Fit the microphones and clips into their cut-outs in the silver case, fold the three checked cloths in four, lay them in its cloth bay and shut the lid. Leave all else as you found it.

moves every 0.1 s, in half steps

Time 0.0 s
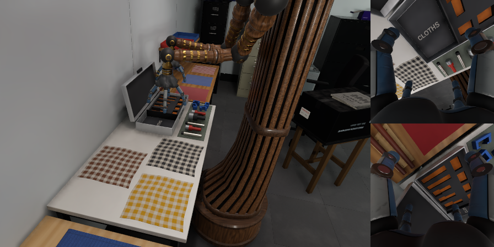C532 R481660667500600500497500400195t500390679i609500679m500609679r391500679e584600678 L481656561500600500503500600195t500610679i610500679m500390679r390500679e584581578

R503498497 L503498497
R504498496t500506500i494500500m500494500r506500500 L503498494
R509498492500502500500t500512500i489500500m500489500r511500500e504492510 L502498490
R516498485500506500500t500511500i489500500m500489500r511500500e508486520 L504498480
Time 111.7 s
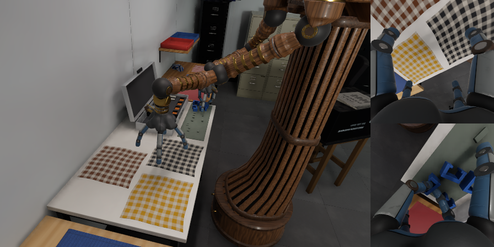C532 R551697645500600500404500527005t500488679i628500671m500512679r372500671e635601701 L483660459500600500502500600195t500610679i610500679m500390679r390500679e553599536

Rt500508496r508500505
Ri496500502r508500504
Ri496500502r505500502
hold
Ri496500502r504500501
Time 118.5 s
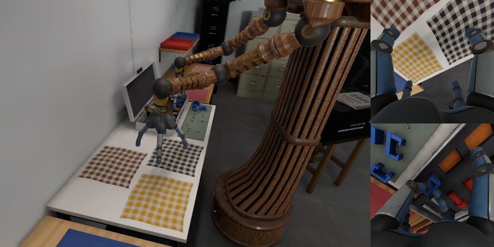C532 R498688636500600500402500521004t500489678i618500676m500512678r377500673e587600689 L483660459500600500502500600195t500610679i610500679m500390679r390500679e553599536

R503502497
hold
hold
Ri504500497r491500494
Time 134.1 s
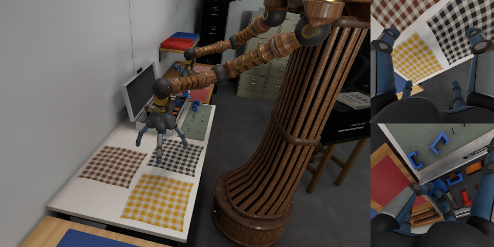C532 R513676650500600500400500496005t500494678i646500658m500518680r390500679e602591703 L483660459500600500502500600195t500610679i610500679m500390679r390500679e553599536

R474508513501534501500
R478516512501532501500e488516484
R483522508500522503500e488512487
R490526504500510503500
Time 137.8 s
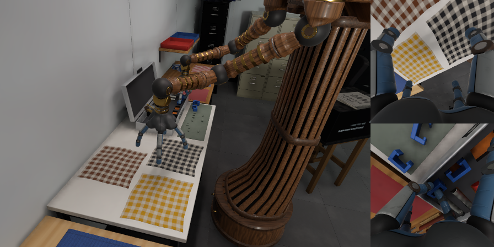C532 R508688653500600500402500521010t500492678i646500658m500521680r390500679e601599697 L483660459500600500502500600195t500610679i610500679m500390679r390500679e553599536

R501494499t500489500m500504499r484500493
R503490497m500501499r476500489
R503488497t500493501m500499499r478500488
R501488499t500496501m500496499r484500489
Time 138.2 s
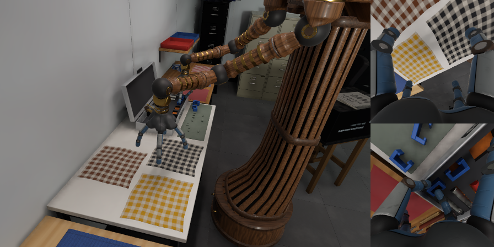C532 R508687653500600500402500521020t500482678i646500658m500522679r366500668e601598697 L483660459500600500502500600195t500610679i610500679m500390679r390500679e553599536

R501488499r488500490
R503488497r486500489
R503490497m500499500
Rr495500496
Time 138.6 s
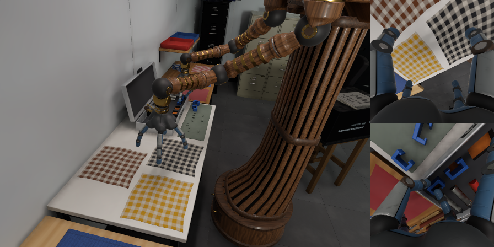C532 R508685653500600500402500521020t500480679i646500658m500519679r355500659e601598698 L483660459500600500502500600195t500610679i610500679m500390679r390500679e553599536

Rr498500498
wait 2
R501492499
R503484497
R510476490500498500500
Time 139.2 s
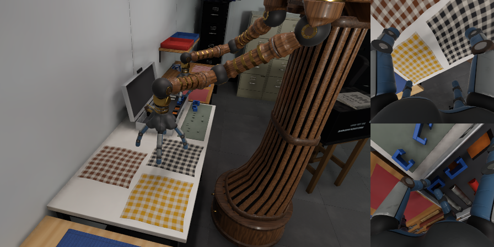C532 R508684653500600500402500521020t500480679i646500658m500519679r354500658e601597698 L483660459500600500502500600195t500610679i610500679m500390679r390500679e553599536

R519472482500496500500e498488507
R531480471500490500500
R539488463500486500500
R544494459501484499500
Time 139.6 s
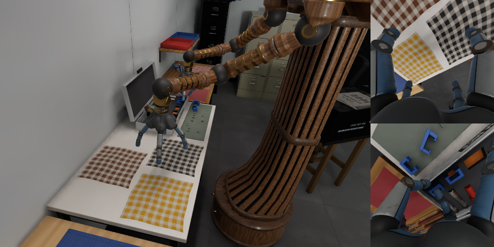C532 R514680647500600500401500514020t500480679i646500658m500519679r354500658e604596700 L483660459500600500502500600195t500610679i610500679m500390679r390500679e553599536

R545498458501484499500
R545500458500484500500
R544498459500484500500
R544498459500484500500e501498501
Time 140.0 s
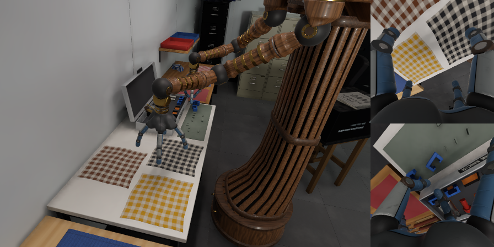C532 R523679639500600500400500501020t500480679i646500658m500519679r354500658e607597700 L483660459500600500502500600195t500610679i610500679m500390679r390500679e553599536

R544502459499484499500e499500501
R539514463499486499500e500506497
R532528467500486500500
R521534478500488500500
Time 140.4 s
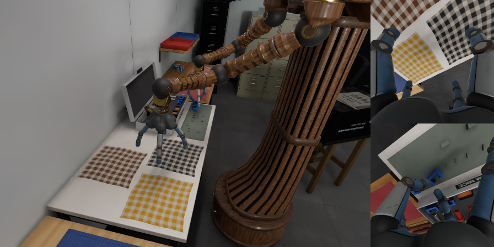C532 R532683631500600500401500490020t500480679i646500658m500519679r354500658e608598700 L483660459500600500502500600195t500610679i610500679m500390679r390500679e553599536

R510534490
R503528497500498500500
R503518497
R503508497
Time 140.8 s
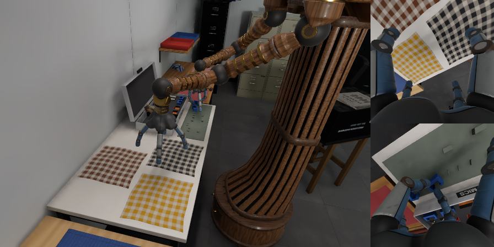C532 R533689630500600500401500487020t500480679i646500658m500519679r354500658e608600699 L483660459500600500502500600195t500610679i610500679m500390679r390500679e553599536

hold
hold
hold
hold
R501502499
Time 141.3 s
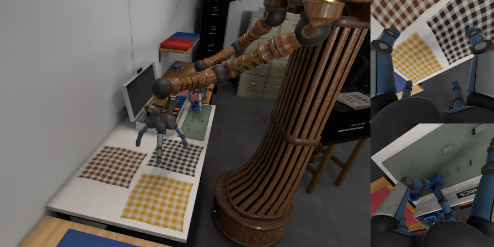C532 R533690630500600500401500487020t500480679i646500658m500519679r354500658e609600699 L483660459500600500502500600195t500610679i610500679m500390679r390500679e553599536

R501506499
R501508499
R501510499
R503514497500502500500
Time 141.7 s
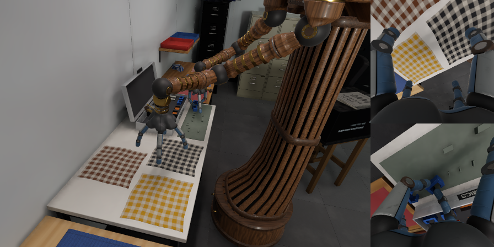C532 R533692630500600500401500487020t500480679i646500658m500519679r354500658e609601698 L483660459500600500502500600195t500610679i610500679m500390679r390500679e553599536

R503514497
R503514500
R503512500
R503510497
